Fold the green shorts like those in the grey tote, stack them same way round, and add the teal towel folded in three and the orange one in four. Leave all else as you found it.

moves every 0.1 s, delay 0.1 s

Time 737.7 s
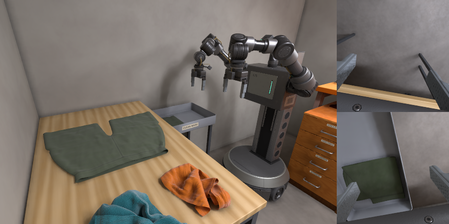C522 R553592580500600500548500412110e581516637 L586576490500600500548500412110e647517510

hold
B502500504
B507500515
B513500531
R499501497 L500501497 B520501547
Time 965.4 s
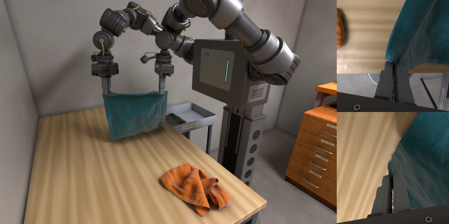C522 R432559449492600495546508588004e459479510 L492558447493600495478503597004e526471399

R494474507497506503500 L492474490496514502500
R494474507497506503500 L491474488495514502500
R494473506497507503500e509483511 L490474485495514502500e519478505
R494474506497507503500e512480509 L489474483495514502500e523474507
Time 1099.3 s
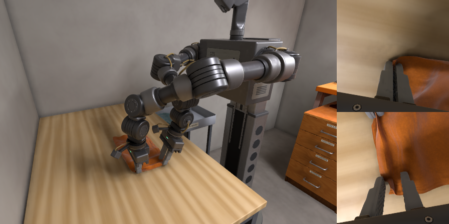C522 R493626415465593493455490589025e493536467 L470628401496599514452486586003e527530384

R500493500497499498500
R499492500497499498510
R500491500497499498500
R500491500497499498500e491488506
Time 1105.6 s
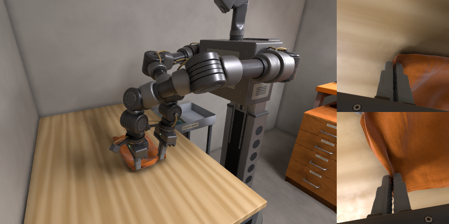C522 R491624418481598491452499588005e483533475 L469623402497600509452490587003e526526385

R496482506496499500500 L496479507496500499500
R494480509495499500500 L494477510495500499500
R492477514494499499495e479481522 L491474514494500499500
R490476518494499499500e478473526 L489472518495500498500
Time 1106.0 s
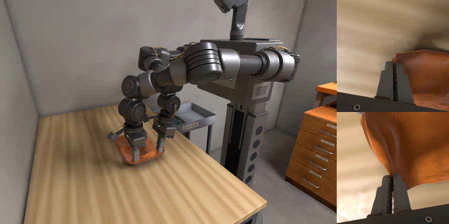C522 R489615422481597484451505587004e475526482 L467613406499600503452497587003e524518392

R489478519494498499500e480474526 L489474520495500499500
R490482519494498499500 L489478520495500499500
R490485518495499499500 L489482519495500499500
R491488517495499499500 L489485518496500499500
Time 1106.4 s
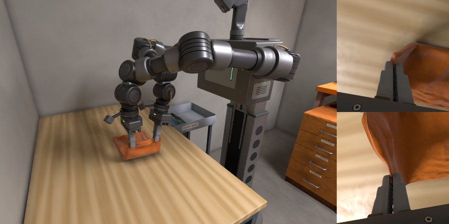C522 R484607429482595476449512585004e467518494 L462604414500600496452503588003e520513404

R490490517496499499500 L490487518496500499500
R490491517496498499500 L490488517496500500500
R490491517495498500500 L490490518496500500500
R490492517495498500500 L489491518496500500500
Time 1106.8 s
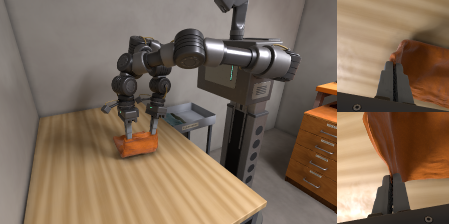C522 R481604436484594471448517584004e462517502 L459599420501600492452508587003e517512413

R491495517495499499500 L489494518496500499500
R491497516496499499500 L489496517497500500500
R494499511 L493498511498500500500
hold
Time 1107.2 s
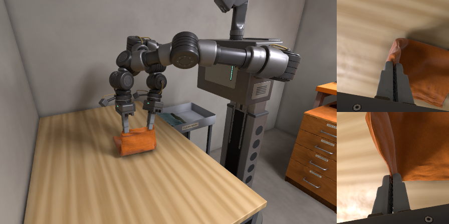C522 R477601442484592464446522581004e457517513 L454597427501599488452511587003e515514427

R501500499500500500500
hold
L500500500
hold
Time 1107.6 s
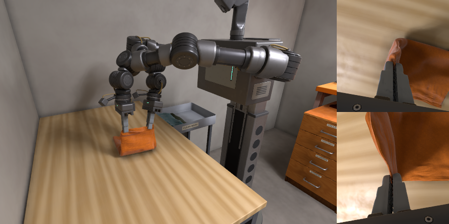C522 R477601442484592464446522581004e457517515 L454597427501599487452512587003e515515429

hold
R500499501
hold
hold
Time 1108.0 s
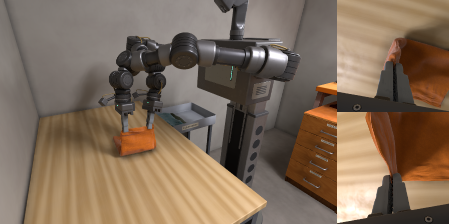C522 R477601443484592464447523581004e456517515 L454597427501599487452512587003e515515429

hold
hold
R501500500
R502500499 L501500498 B500500499
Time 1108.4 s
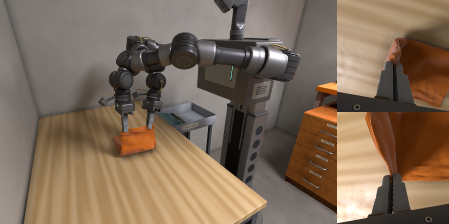C522 R477601443484592464447523581004e456517515 L454597427502599487452512587003e515515429

B500500498
R502500499500499500500 L502499498500499500500 B501500496
R502500499 L503499498 B502500494
R503500498 L503500497499499500500 B502500491
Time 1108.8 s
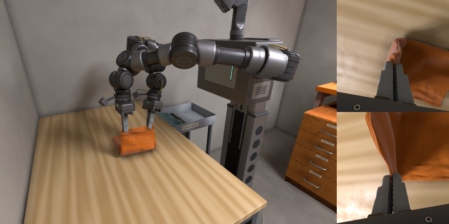C522 R477601443484592464447522582004e457517516 L454597428501599487452512587003e514514428

R504500497499499500500 L504500495499499500500 B502500490
R506500496499498500500 L506500494500498500500 B502500488
R507500494500498499500 L508499492500498500500 B502500488
R508500492500498499500 L509500490500498500500 B502500486
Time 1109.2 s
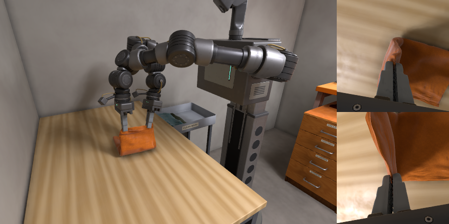C522 R476601445483592464448523582004e457517518 L453597430501599487453512587003e512513427

R508500491500497500500 L509500489500497500500 B503500484
R509500490500497500500 L510500488500497500500 B504500483
R509500489500497500500 L511500487499497500500 B504500482
R511500488500496500500 L512500485500497500500 B504500481
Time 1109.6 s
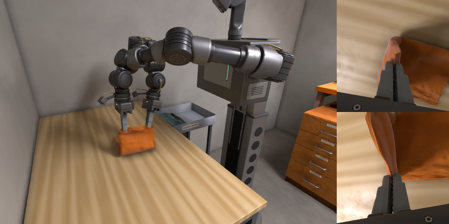C522 R476601446483592465449523583004e458518519 L452597431501599487454512588003e509511422

R512499487500496500500 L513500483500496500500 B504500479
R512499486500496500500e505496487 L514499482500496500500 B504500478
R513500486500496500500 L515499482499496500500 B504500478
R513500485499495500500 L515499481500496500500 B505500477
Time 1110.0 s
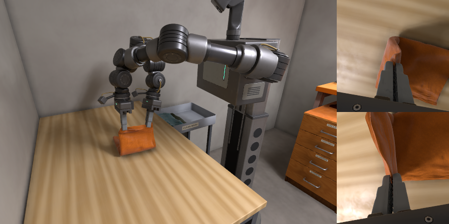C522 R475601447483592465449522583004e460517521 L452597432501599487455512588003e504508416

R514500484499495499500 L516500480500495500500 B505500476
R514500483500495499500 L516500479500495500500 B505500475
R514500483500495500500 L516500478499495499500 B505500476
R515499482500495500500 L517499477500495499500 B505500476
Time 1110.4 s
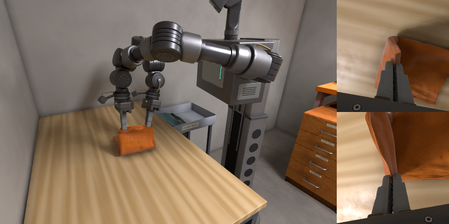C522 R475601447483592465450523583004e462518523 L451597433501599487455512588003e497506408

R515499482500495500500 L517500477500495500500e509494473 B505500475
R515500482500495500500 L517500478500495500500 B505500474
R515500482500495500500 L517500478500495500500 B505500475
R514500482499495500500 L517499477499495500500 B505500475
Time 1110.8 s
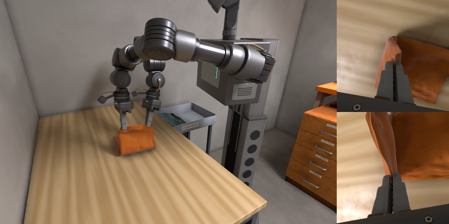C522 R475601447483592465450522584004e465518525 L451597433501599487455512589003e492504403

R515500481499494500500 L517500476499495500500 B505500476
R515500482500494499500 L517500477500494500500 B504500476
R515500482500495499500 L517500477500494500500 B504500477
R515499482500495500500 L517499478500495500500 B504500477
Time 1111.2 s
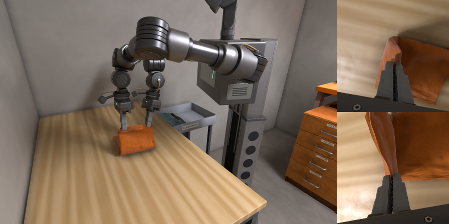C522 R475601447483592465450523583004e466519526 L452597433501599487455512588003e488504400

R514499482500495500500 L516499478500495500500 B505500478
R513500483500495500500 L515500479500495499500 B504500479
R512500484499496500500 L514500480499495499500 B504500481
R512500485499496500500 L514500481499496500500 B504500482
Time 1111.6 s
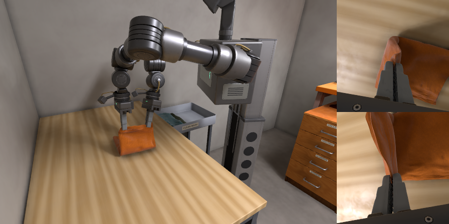C522 R475602446483592465449523583004e470519526 L452597432501599487454512588003e483504395

R512499486500495500500 L514499482499496500500 B504500483
R511500487500496500500 L513500483500496500500 B503500484
R510500487500496500500 L511500484500496500500 B503500485
R509500488500497500500 L511500485500497500500 B502500487
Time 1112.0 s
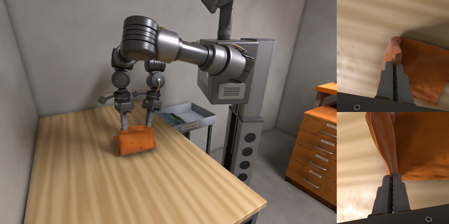C522 R476601446483592464449523583004e471519526 L452597431501599487454512588003e480504393

R508500489500497499500 L510500486500497500500 B502500489
R507499490500497499500e504496491 L509500487500497500500 B502500491
R507499491500497500500e503498493 L507500489 B502500492
R505500493e503498493 L506500491499498500500 B501500493
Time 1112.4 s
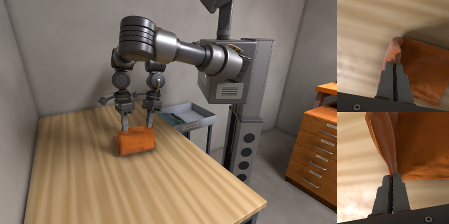C522 R476601444484592465448523582004e473519525 L453597429501599487453511587003e479504389

R505500495499498500500 L505500493 B501500495
R503500496 L504499494499498500500
R503499496 L503499495
R502500496500499500500 L502500495500499500500
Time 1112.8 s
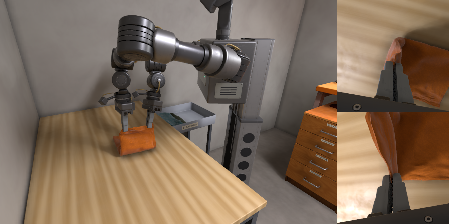C522 R477601444484592464447523582004e474519525 L454597428501599487452512587003e478504388

R502500497 L502500496
hold
hold
hold
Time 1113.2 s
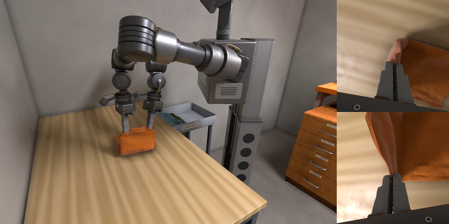C522 R477601442484592464446523581004e474519524 L455597427501599487451512587003e479504387

hold
R496502508497499499500 L494502511496500499500e491492523
R491504517495498499500 L488504521493500499500e484484546
R487506524493498499500 L484505529491500498500e481485560
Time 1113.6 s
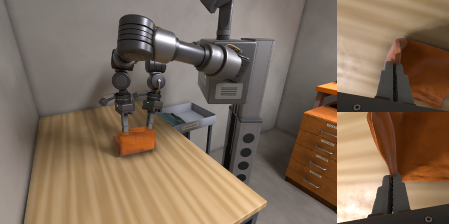C522 R476602445485591461445525580004e472521529 L453598430502599483451516586003e476501395

R487506525492498499500 L484506529491499498500e483495557
R489508521492497499500 L485509526491499498500
R490509517493497499500 L487511522491499499500
R490511517494498499500 L487514521492499499500e489514552
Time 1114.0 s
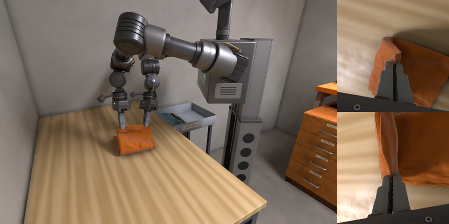C522 R471605454487587452443534575003e468527545 L446601441505596471451528583003e469502417

R489512518494498499500 L487515522492499498500e493511554
R489514519494497499500 L487518523492500498500e495516554
R490516518494497498500 L487520522492500498500e497523553
R491517516494498498500 L488522518493499498500e499528547
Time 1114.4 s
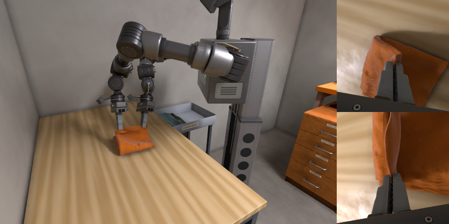C522 R466611461490583445441540570003e467534558 L441608450508592461451538579003e467509438

R492517514495498499500 L489521515493499499500
R493515513496498499500 L491519514494500500500
R494514512497498499500 L492517514495500500500
R494513511497499499500 L493515512496500499500
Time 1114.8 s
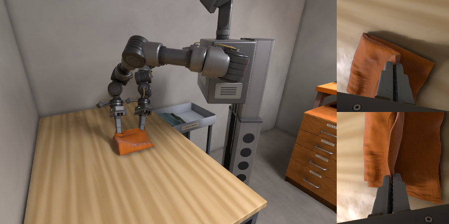C522 R464617466493580440440545567003e467540565 L438615455510588454451544575003e468517451

R494512510497499500500 L494515509497499499500
R495512509497499500500 L494515508497500500500
R496510508498499500500 L495513507497500500500
R498507505499499499500 L497508505
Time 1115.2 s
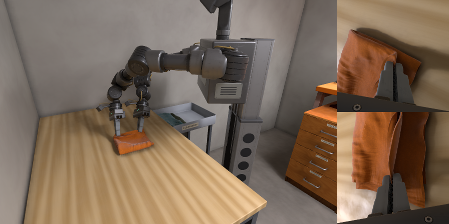C522 R461622470493577437440547564003e469546572 L435622460512586450451549573003e472530465

hold
hold
hold
R501498500500500500510 L500499499500500500510
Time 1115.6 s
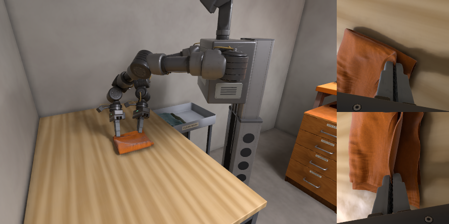C522 R461623471494577437440548564003e469547573 L435623460512586450451549572003e472532466

R501497500500500501509 L500497500500500500509e499503497
R500496500 L500497500e499501498
R500497499500500500505 L501498500501500500509
R500498499501500500500 L500498499
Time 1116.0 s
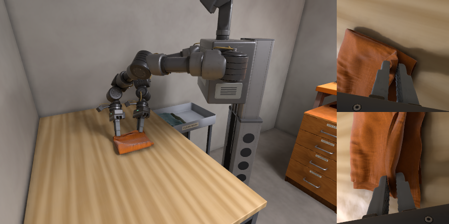C522 R461622471494577437440547564012e469546573 L435622460512586450451549573012e472532465

R499499500501500500507 L500499500501500500508
R497499503502501501500 L499500503502500501500
R496500508503502501500 L497500506503500502500
R494501512504502501500 L495500509504501502500
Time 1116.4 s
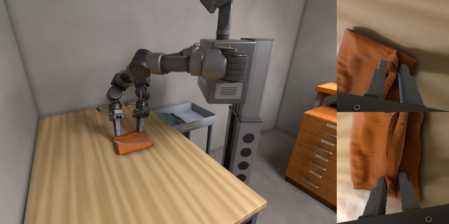C522 R460622472492579439440545566019e469545573 L434622461511587453451546574020e471531463

R491502516504502501503 L494501512505501502503
R489501518504502501500 L493501513505501502500
R490501518505501501500 L492501513505501502500
R492501514505501501500 L494501511505501502500
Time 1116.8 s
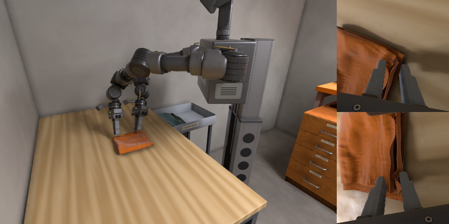C522 R457622478490581443441541569022e469543575 L432622465508590457451541577023e471530463

R494501510505502501506 L496500508505500502506
R496498506506503501500 L497497504506500501500
R498493502508503501505 L498493502507501501505
R499487501509503501500e495474481 L499489501508501501500
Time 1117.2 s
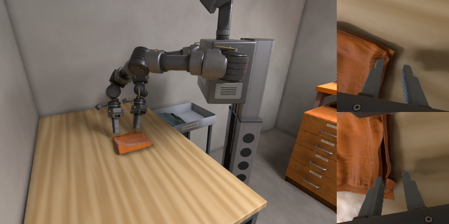C522 R454621482487586451443534575033e468538573 L430621468506594465451533581034e470527459

R499484500509503502504e496473479 L500485501509501501504
R499485500510503502500 L500485501509501501500
R499487500510503501505 L500487501508501501505
R500492498509503500500 L502493499508500500500
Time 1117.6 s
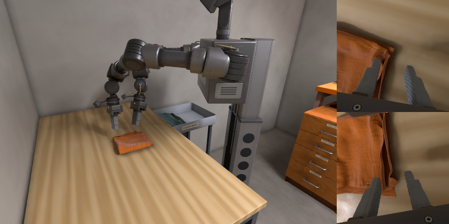C522 R454616482484592463446523581042e467528564 L430616469504597476452523585043e467520447

R501494495508503501505 L502495496508500500505
R503497491508502501500 L504497492508500500500
R505497488508502501505 L507497490508500500504
R507498485508502501500 L509497486507500500500
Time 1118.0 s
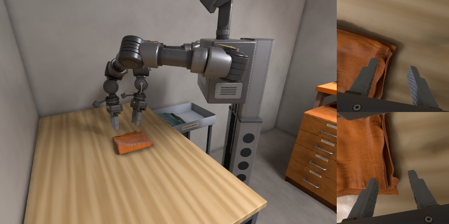C522 R455614479482595474448513585052e467524553 L432614466504599487452513586052e466516434

R507499485508502501500 L510498486507500500500
R505499490 L507500490
R502499496502501500500 L502500496502500500500
R500500500 L500500501
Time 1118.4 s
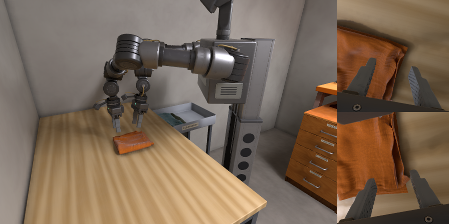C522 R457613474481596482450506586052e468522543 L434614462504600494452507587052e466516424

hold
hold
hold
hold
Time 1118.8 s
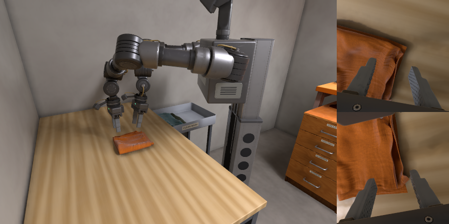C522 R457614474481596481450507586052e468522543 L434614462504600494452507587052e466515424

R500500499 L500500499
R500500499 L500500499
hold
hold
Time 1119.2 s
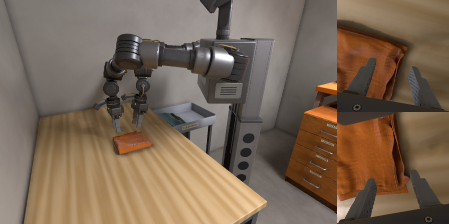C522 R457614474481596481450507586052e468522542 L434614462504600493452508587052e466515424

R500507499 L500508499
R500514499500500499500 L500515499
R499519498 L501520499
R498519498500500499500 L500519498500501500503
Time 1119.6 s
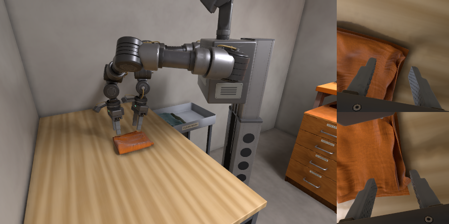C522 R456618473482596481450507586052e468526542 L435619461504600493452508587052e466519424

R500519498 L500519498
R500517498500500499500 L501518499
R500511499 L501512500
R499504500
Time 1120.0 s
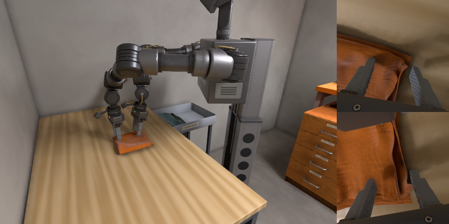C522 R456625473483597482450508586052e468531540 L435626461504600493452508588055e465524425

hold
hold
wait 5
R500500501 L500500501
R500500502
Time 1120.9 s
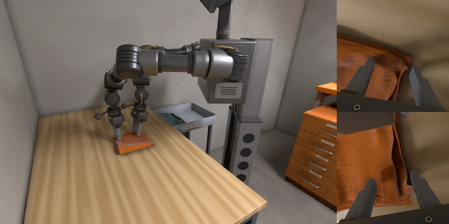C522 R456625473483597481450508586052e468531540 L435626461504600493452508588055e465524425

L500500501
hold
hold
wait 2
R500501500 L500501501500499500500
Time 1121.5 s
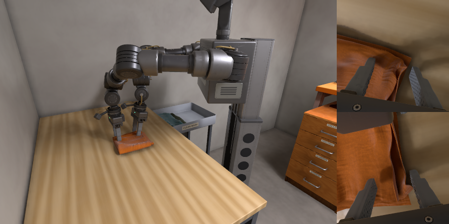C522 R456625473483597481450508586052e468531541 L434626461504600493452508588055e465524425

R500502500 L500502501
R500503500 L500503500
R500503500 L500503500
L500503500
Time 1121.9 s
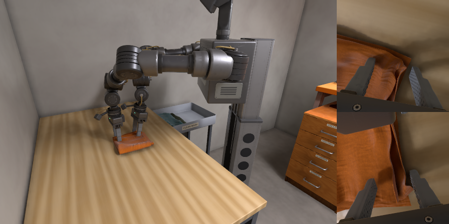C522 R456626473483597482450508586052e468532541 L434627461504600493452508587055e465525425

R500502499 L500502500
R500502500 L500502500
R501503499500499500495 L501502499499500500493
R501502498 L501501498
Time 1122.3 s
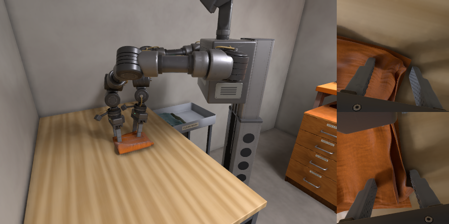C522 R456627473483597481450508586049e469532540 L435628461504600493452508587055e465526426

R502502497499500500493 L502500497499500500487
R502501497 L502500497
R502501497499500500494 L502500497499500500494
R502502497 L502501497499500499500
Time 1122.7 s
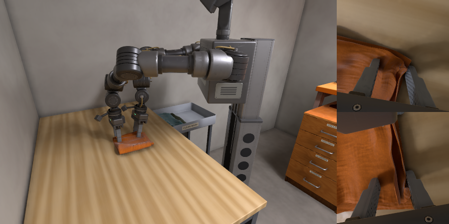C522 R457628472483597480450509586036e469533540 L435628460504600492452509587036e465525425

R502502497499499499494 L502502497499500499494
R502502497 L502503497499500499500
R502502497498500499494 L502503496498500499494
R502502497498500499500 L502503496498500499500
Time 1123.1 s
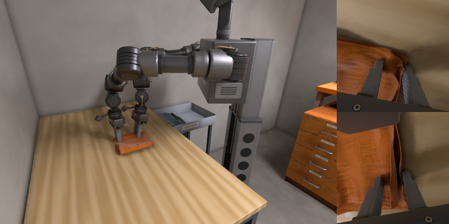C522 R457628471484596479449510586024e469533540 L436628459505599491452510587024e465526425

R502502497498499498494 L502503496497500499494
R502503497498499498500 L502503496497500498500
R502503497498499499496 L502503496497500498495
R502503497498499499500 L502503496
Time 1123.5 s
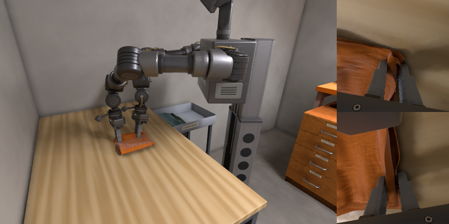C522 R458628470486596475449514585016e468535542 L436628458507599487452515587014e465526428

R502503497498499499492 L502503496498500499493
R502502497499500498492 L502503495498500499493
R502504497500500499495 L501503496499500499495
R501503498500500499495
